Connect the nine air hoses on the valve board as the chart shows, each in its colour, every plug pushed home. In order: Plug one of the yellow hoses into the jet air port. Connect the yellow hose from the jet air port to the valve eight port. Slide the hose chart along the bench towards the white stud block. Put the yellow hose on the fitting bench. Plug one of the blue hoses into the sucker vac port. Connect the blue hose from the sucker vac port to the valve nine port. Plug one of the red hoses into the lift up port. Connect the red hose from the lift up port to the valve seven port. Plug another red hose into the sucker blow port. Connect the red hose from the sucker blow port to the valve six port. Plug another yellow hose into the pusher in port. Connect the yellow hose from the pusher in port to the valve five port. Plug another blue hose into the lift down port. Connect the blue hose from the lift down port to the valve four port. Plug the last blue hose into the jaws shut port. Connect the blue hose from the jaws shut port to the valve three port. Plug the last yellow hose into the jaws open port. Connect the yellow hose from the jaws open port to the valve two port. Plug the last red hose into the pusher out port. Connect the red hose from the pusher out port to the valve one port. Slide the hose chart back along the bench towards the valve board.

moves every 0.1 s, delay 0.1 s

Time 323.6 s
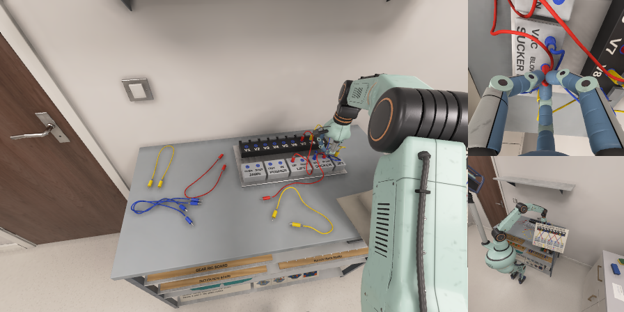C547 R594644389500600500520500598004t500489646i508504645m491505645e571548311

R500511500
R500513500t500505498i495498498m505498498
R500513500i493497497m506498498
R501511499t500506497i492496497m507497497
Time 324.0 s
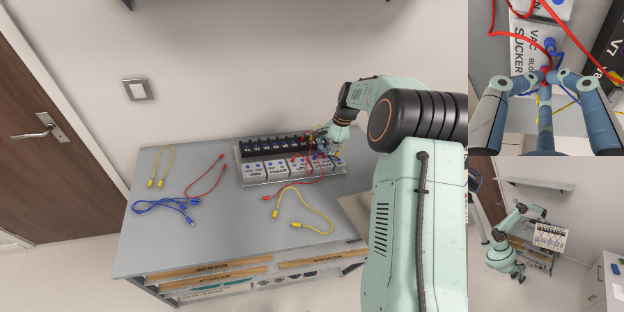C547 R594645389500600501520499598004t500489646i509504644m491504644e571548312

R501508499t500507497i491496496m508497497
R501503499t500508496i490496495m509496496
R500501500t500509496i489495494m510495495
Rt500510495i488494493m512495494
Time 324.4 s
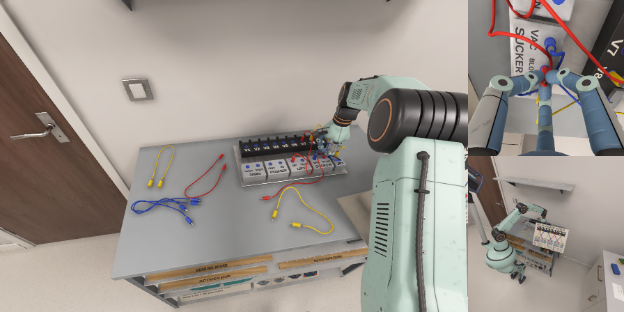C547 R594645389500600500520500598004t500489646i509503645m491504644e571548312

Rt500511495i487494493m513495493
R501502499t500511494i486493492m514494492
Rt500511494i485493491m515493491
Rt500508495i488494493m512495493
R500502500t500496499i501502498m499502498
R500501500t500482501i515510502m486510502
Rt500478501i520513502m481513502
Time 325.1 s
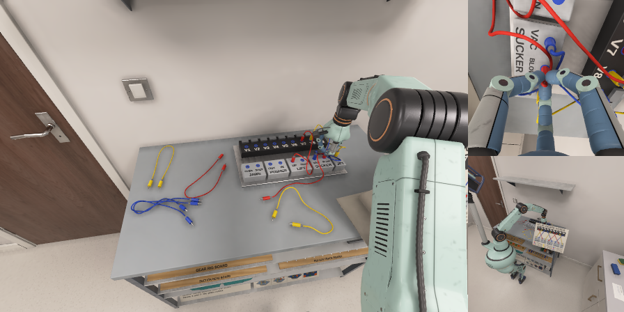C547 R594645389500600500520500598004t500489645i509503644m491504644e571548312

Rt500479501i522514503m481512502
Rt500490501i512507501m489506501
Ri504503500
Rt500501500m499500500
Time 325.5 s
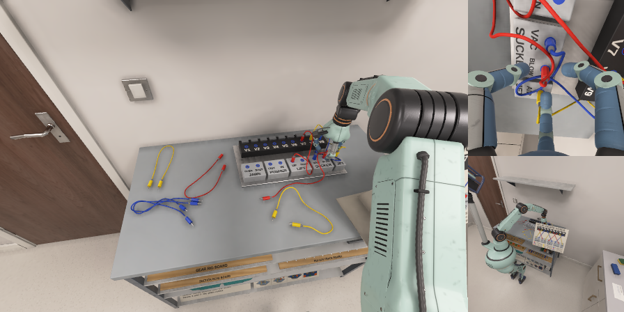C547 R594645389500600500520500598050t500466646i529517646m472516646e571548312

Rt500501500
Ri499499500
R500497500
R500492500
R500485500
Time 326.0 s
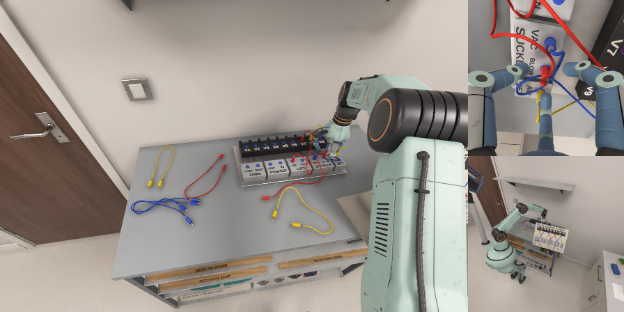C547 R593644389500600500520500598050t500467647i529516646m471516646e570548311

R500479500
R500475499500495500500
R500474499500487500500
R500478500500478500500
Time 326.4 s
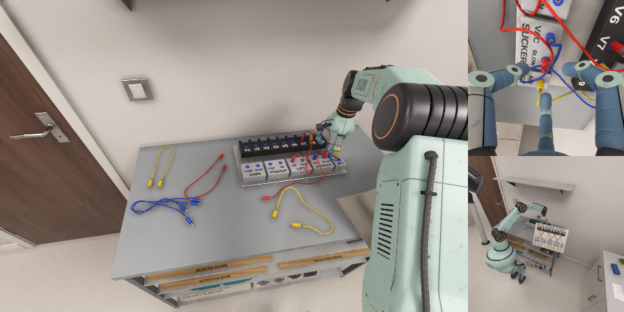C547 R594635388500600500515500599050t500467647i528516646m471516646e570545309

R500488500499471500500
R500493500499466500500
R500495500500465500500
R500495500500465500500
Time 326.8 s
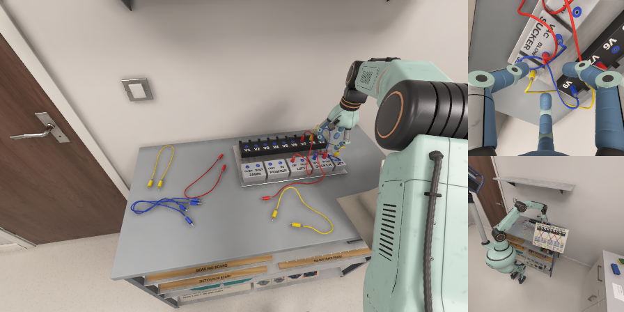C547 R594629388500600500470500595050t500467647i528516646m471516646e570543308

R500495500500465499500
R500495501500465499500
R500495500500465500500
R500495500500465500500
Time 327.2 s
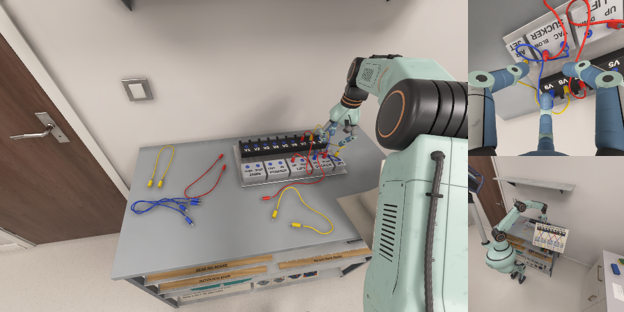C547 R594627389500600500426500567050t500467647i528516646m471516646e570543308

R500494500500465500500
R500495500500465500500
R500495500500465500500
R500495500500465499500
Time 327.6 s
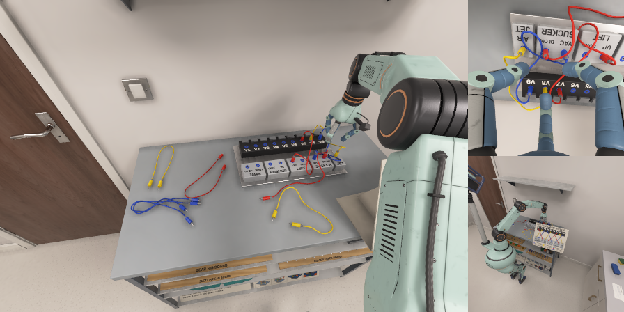C547 R594625389500600500402500521050t500467647i528516646m471516646e570542307

R500494500500465499500
R500495500500465500500
R500495500500465500500
R500496500500473500500
